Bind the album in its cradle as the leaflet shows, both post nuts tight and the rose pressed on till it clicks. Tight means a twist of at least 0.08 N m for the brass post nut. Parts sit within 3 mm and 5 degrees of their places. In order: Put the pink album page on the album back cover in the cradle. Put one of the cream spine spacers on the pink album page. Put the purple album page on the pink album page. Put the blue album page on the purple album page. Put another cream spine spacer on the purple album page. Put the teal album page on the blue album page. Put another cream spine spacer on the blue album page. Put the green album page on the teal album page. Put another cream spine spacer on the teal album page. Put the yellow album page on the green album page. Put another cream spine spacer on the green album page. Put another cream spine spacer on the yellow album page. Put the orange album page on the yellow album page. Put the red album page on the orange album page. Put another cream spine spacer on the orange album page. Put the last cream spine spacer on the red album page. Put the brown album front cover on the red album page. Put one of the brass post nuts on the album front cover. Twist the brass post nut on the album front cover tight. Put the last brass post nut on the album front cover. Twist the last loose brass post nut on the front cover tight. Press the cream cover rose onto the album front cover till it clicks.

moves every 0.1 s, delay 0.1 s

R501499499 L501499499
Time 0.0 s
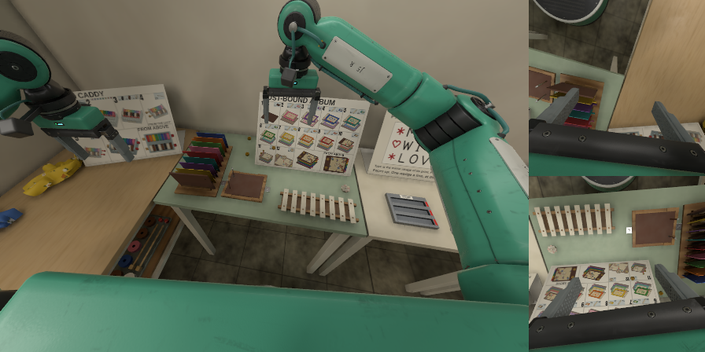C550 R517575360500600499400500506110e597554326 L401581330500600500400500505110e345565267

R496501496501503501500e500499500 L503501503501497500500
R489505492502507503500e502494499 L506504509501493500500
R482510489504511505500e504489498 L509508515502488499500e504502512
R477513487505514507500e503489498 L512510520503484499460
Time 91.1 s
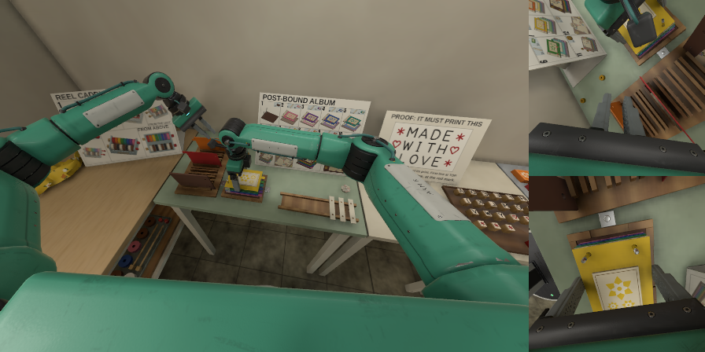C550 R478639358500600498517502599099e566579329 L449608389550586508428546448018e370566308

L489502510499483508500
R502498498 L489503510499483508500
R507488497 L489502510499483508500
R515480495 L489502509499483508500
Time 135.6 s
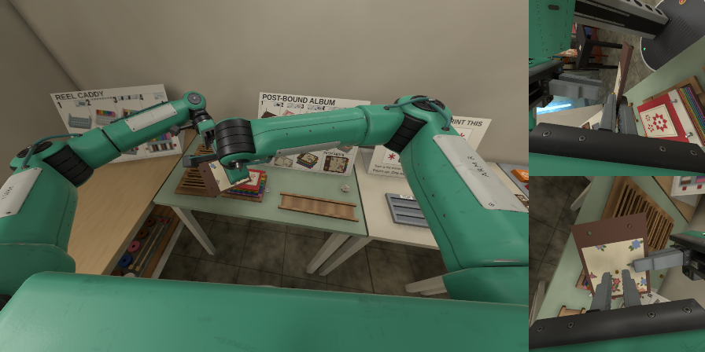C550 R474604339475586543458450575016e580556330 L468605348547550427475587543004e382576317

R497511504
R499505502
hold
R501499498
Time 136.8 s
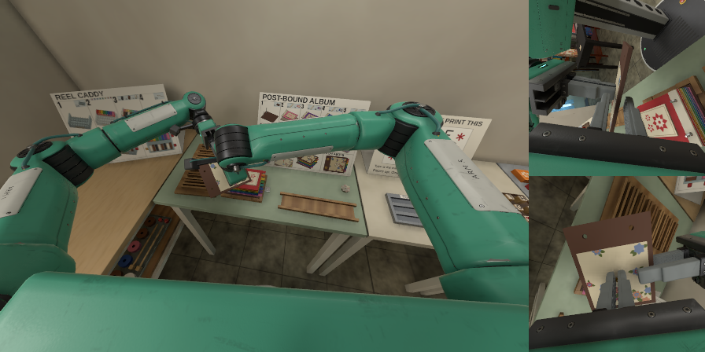C550 R472609341475587543458450576005e578559330 L468605348547550427475587543021e382576317

L500498501
L495492510
R501500500500501500500 L488485519501500500513
R503503502497504500500 L480484519505500503500
R506506505494507499500 L473487513509499506500e492481498
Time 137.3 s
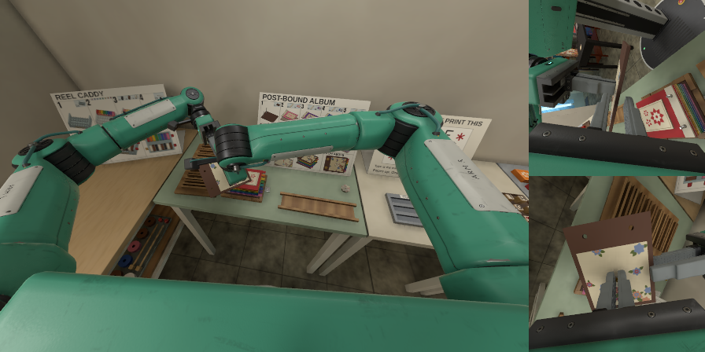C550 R472609341475587543459450576005e578559331 L465602352547550428475586544029e383574318

R508508508492511499500 L472495500512499509500
R509511510490513498500 L473502487515499510500
R510512511488514498500 L473506483516499511500
R510511511488515498500 L472506485516499511500
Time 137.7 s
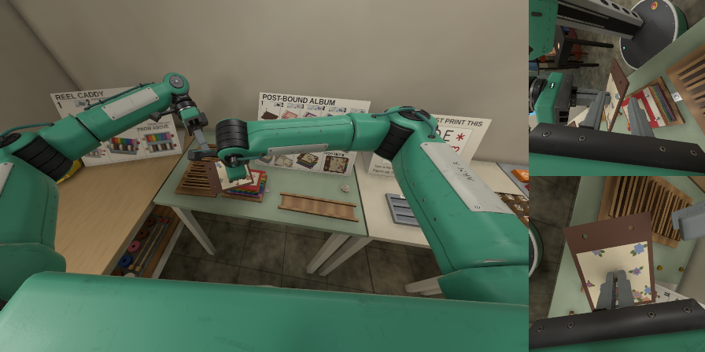C550 R475613345484592535470461587005e577562330 L453600353541567438465574557034e375567313

R511512511489515498500 L470507490516499511500
R510512511489514498500 L466509495516499511500
R510511511489514498500 L461511501515498511500e480492477
R509511511489514499500 L457512507515499511500e481493476
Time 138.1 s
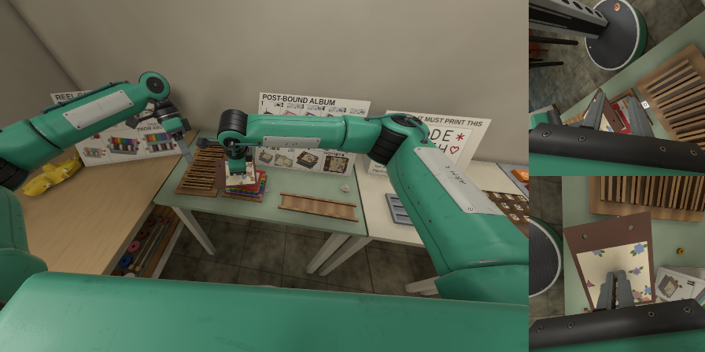C550 R479619351493598520490479597005e576566330 L439604349529586458453551572034e364563301

R509512510489514498500 L454513512516499511500e483495477
R509511510490513498500 L453515515515499511500
R506512507493510499500 L460512514512499509500
R504512505496507499500 L472507510509499506500
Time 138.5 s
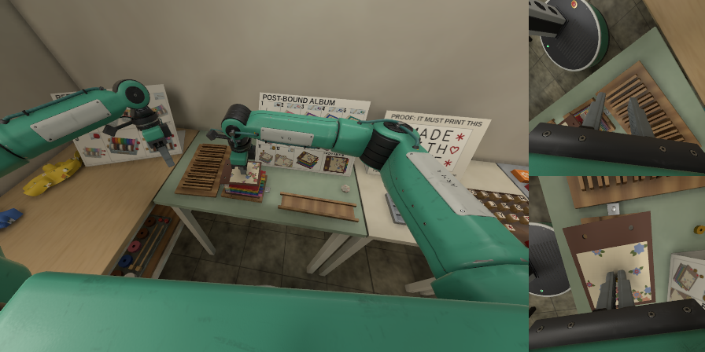C550 R482624355498600506508494599005e574570330 L422610353516596477445528579034e356561291

R503508501498503500500 L486503505505500503500
hold
R502499499500500500500 L501499499
hold
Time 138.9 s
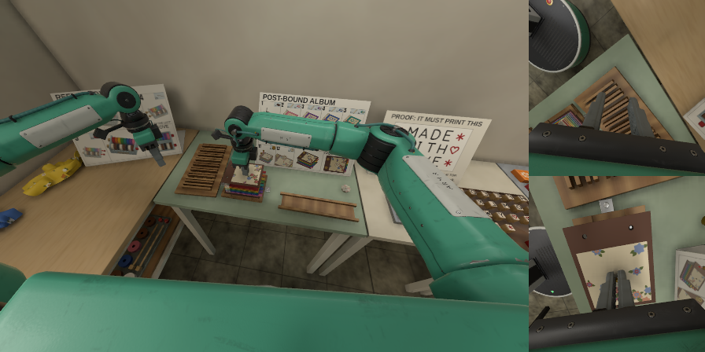C550 R484628357500600500517500599005e574572330 L411613357509599488443515581034e354561287

hold
hold
hold
L502498499
hold
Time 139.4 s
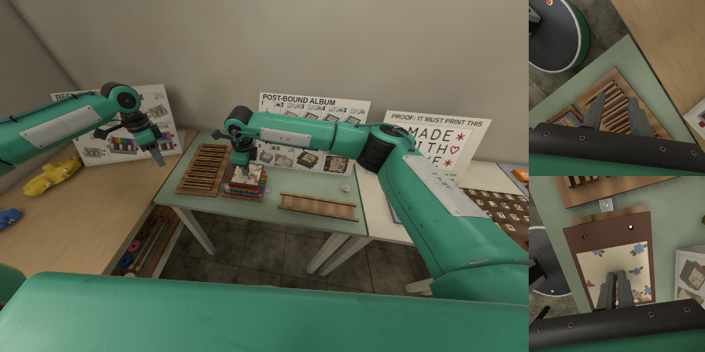C550 R484628357500600500517500599005e574572330 L411613357509599488443515581034e354561287

hold
L501499499
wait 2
R500499499
R500500500
R500501499
R501503499
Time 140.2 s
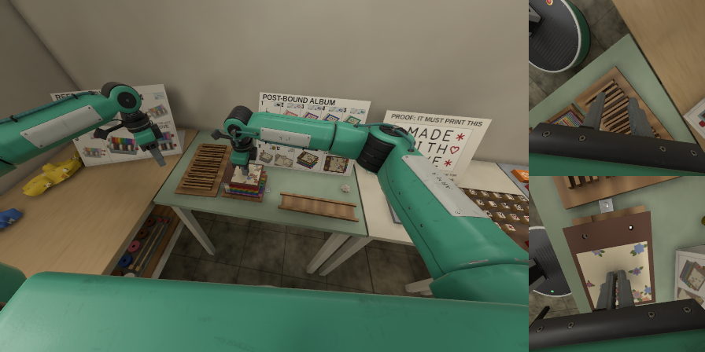C550 R484628357500600500517500599005e573572330 L411613357509599488443515581034e354561287

R501505499
R501506499
R501507499
R501506499 L506500503501500500500
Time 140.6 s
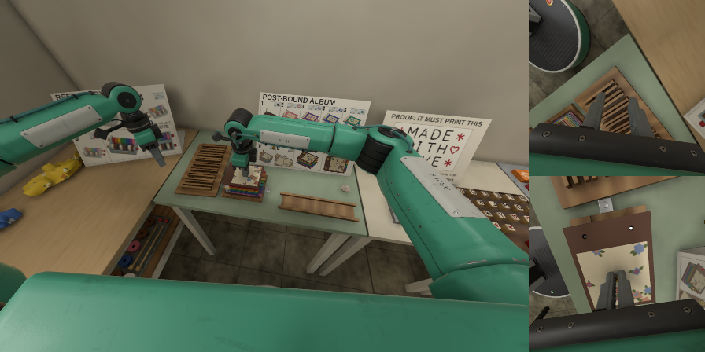C550 R483630357500600500517500599005e573573330 L411613357509599488443515581034e354561287

R501504499 L516504509502499500500
R501502499500500500514 L527507517503499499500
L536510523505500498500
R503494499499500500539 L540511526505500497500e522504530
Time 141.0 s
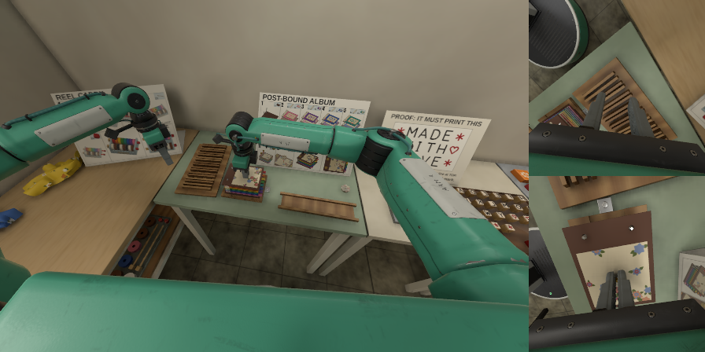C550 R483632358499600500517500599013e573574330 L417615362510599490443513581034e357562293

R507481498 L541511527505499497500e525505531
R520478498500499500500 L541511527506499498500
R539487497500497500500 L542511526506500498500
R552498496500496500500 L542511527506500497500
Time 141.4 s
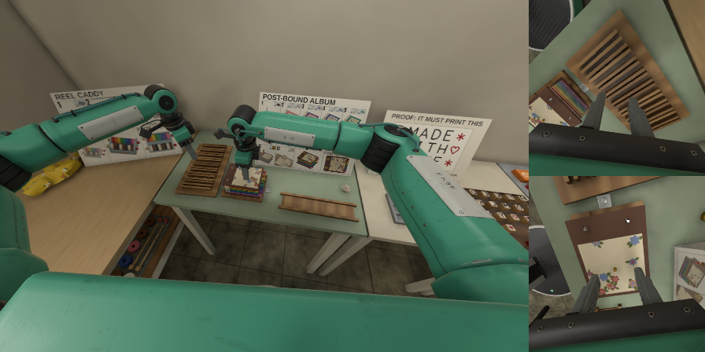C550 R486627357499600500517500599052e578571329 L433620372513599497443510581034e367565305

R556502497500496500500 L542511528506499497500
R555503496500496499500 L541512527505499497500
R555503496500496499500 L540512527505499497500e533507524
R555503496500495500500 L540511527506499498500
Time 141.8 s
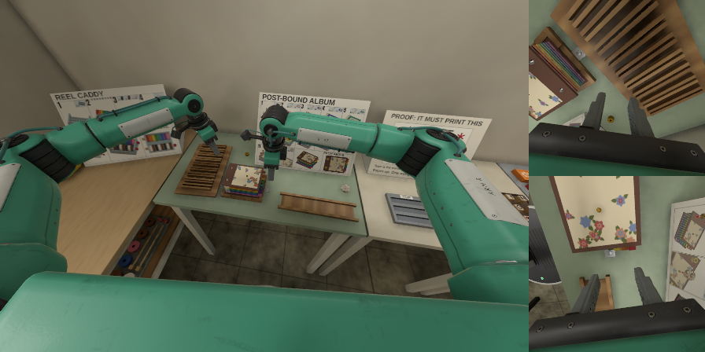C550 R510627356499600500510500599052e599571324 L452626386517598505442506582034e379570316

R556503496500495500500 L541510527506500498500
R555503496500496500500 L540513526506500497500
R555503496499496499500 L537518525505499497500
R554503496499496499500 L528521519504499498500
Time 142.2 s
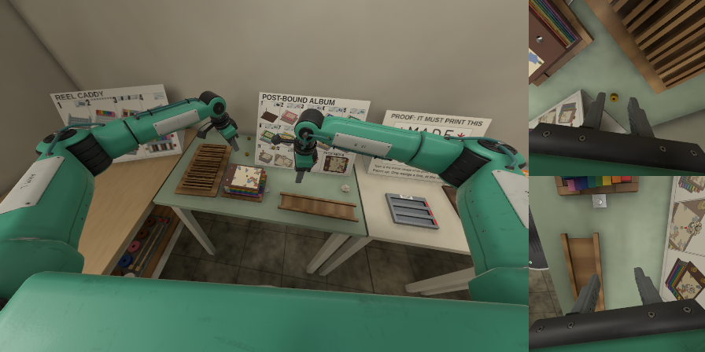C550 R535629355499600501503499600052e619571314 L470632399521597513442502582034e394573325

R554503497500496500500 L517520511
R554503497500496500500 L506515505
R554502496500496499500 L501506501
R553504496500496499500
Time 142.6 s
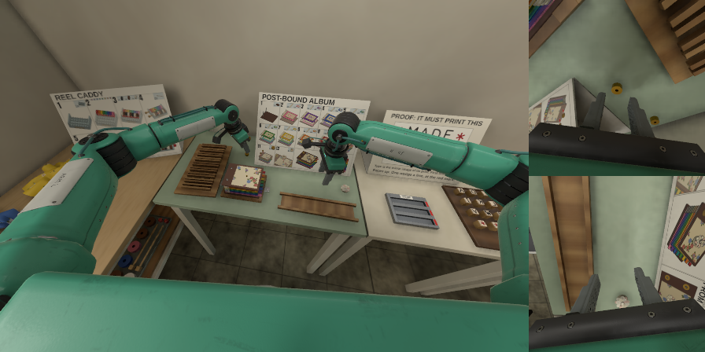C550 R559631354499600500497500600052e636570301 L478641405522596516442500581034e403578328

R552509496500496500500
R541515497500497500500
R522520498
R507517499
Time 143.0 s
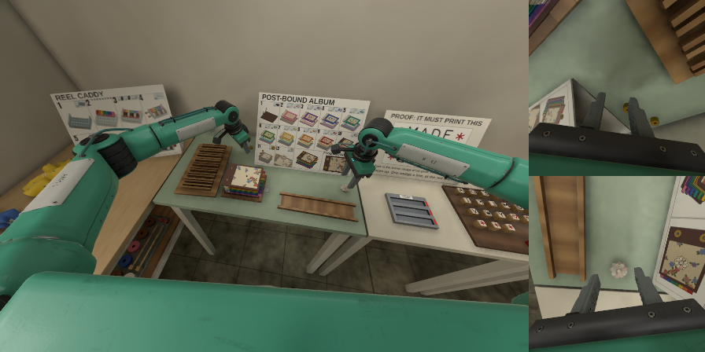C550 R579634354499600500491500600052e647570287 L478641405522596516442500581034e403578328

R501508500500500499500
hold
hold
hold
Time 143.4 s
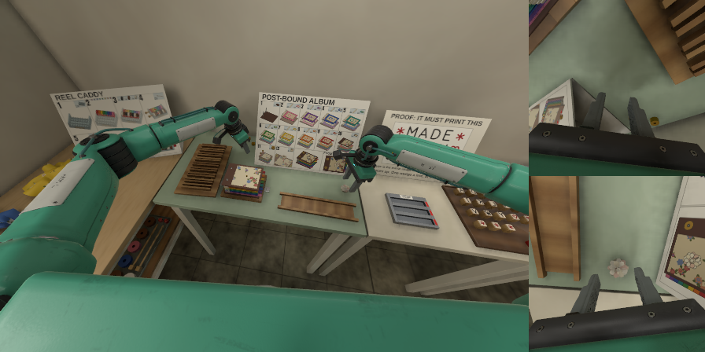C550 R582640354500600500491500600052e647572286 L478641405522596516442500581034e403578328

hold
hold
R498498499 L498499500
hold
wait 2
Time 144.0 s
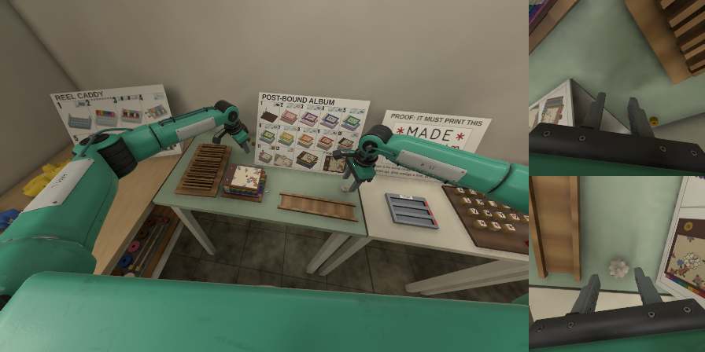C550 R582640353500600500491500600052e647572287 L478641405522596516442500581034e403578328

L502499506501504499500
L505499513501509498500
L507499520501512497500e523500508
L508499525502514496500
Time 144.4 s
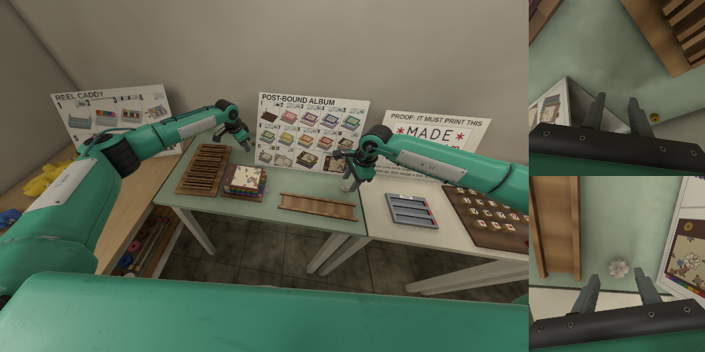C550 R582639354500600500491500600052e647572287 L479641409525596515447500585034e406579329

L509498527503516496500
L509498526502515496500
L507498520502512497500
L505498513502508498500
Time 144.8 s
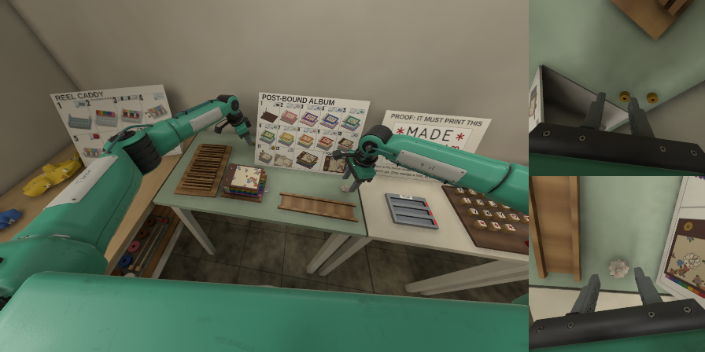C550 R582640353500600500491500600052e647572287 L483641420533594511468501595034e419579333

L501498506501504499500
hold
L499499499
hold
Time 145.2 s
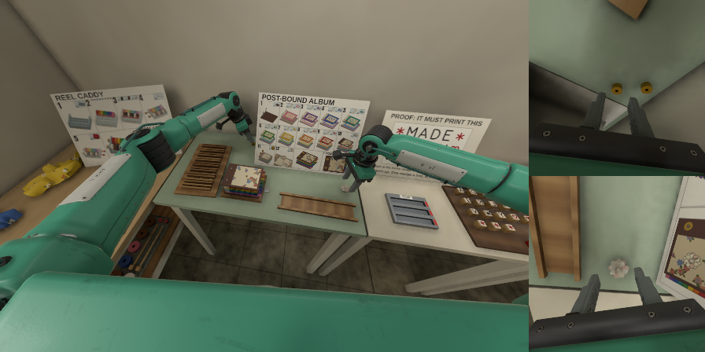C550 R582640353500600500491500600052e647572287 L484641424536593509475500597034e426579334

L499500498
L500507498
L501514498501500499500
L503515499
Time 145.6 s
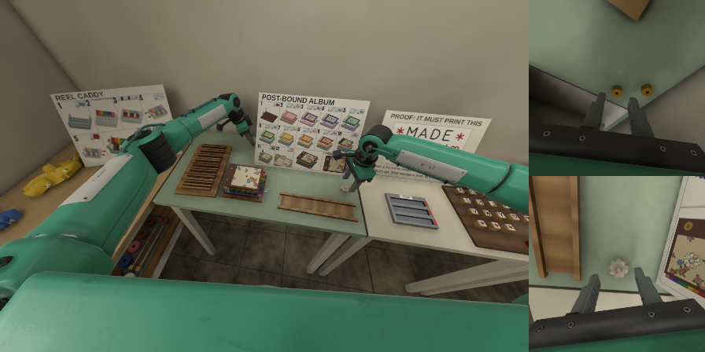C550 R582640353500600500491500600052e647572287 L484643424536593509475500597034e427580334

L503512499
hold
L500501498
L499499498500499500479
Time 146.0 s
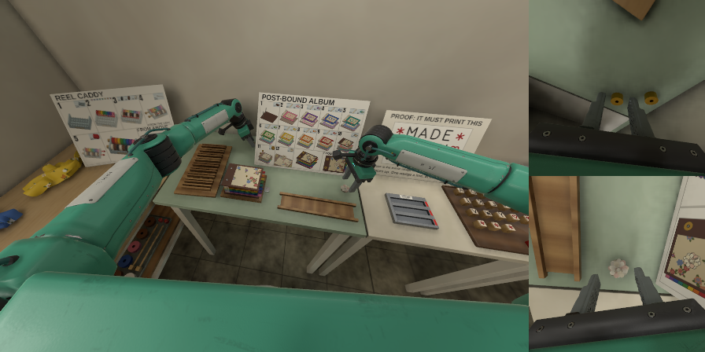C550 R582640353500600500491500600052e647572287 L485648424537593510475500597034e429583334

hold
hold
hold
L498496498
L494486497
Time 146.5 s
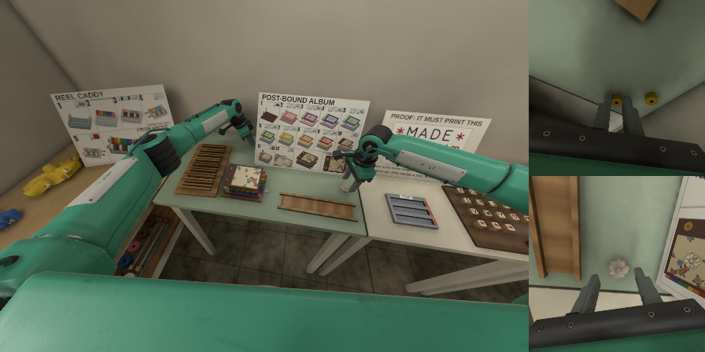C550 R582640353500600500491500600052e647572287 L485648424536593510474500597017e429583334

L489474495
L485465486500495500500e465485498
L483464476500490500500e452486493
L486474469500486499500e452492488
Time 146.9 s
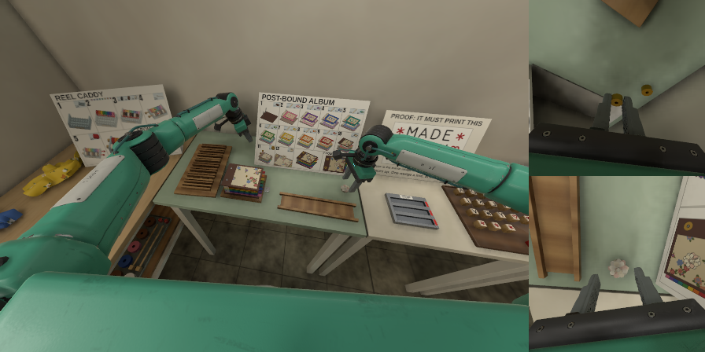C550 R582640353500600500491500600052e647572286 L482638422536593512471499596017e418579333

L491485465499483499500e459495487
L493491463499482499500e465497487
L493492463499482499500e469496487
L493492464499482499500
